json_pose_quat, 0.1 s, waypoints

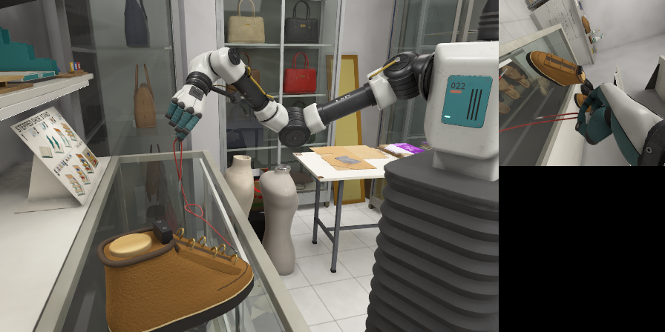R 579 -405 259, 53 -11 -84, 37 92 11, 0, tips 17 40 108, 19 51 108, 7 45 63, -10 43 56, -22 41 51. Base. Camera 891 319 446, -56 -77 -31, -81 59 0
{"arm": {"position": [0.579, -0.405, 0.259], "rotation": [0.284, 0.195, 0.939, -0.001], "gripper": 0.000, "thumb": [0.017, 0.040, 0.108], "index": [0.019, 0.051, 0.108], "middle": [0.007, 0.045, 0.063], "ring": [-0.010, 0.043, 0.056], "little": [-0.022, 0.041, 0.051]}, "base": [0.000, 0.000, 0.000]}

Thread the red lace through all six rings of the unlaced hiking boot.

{"arm": {"position": [0.589, -0.406, 0.268], "rotation": [0.304, 0.144, 0.942, -0.001], "thumb": [0.022, 0.064, 0.088], "index": [0.025, 0.029, 0.089], "ring": [-0.010, 0.043, 0.055], "little": [-0.021, 0.041, 0.051]}}
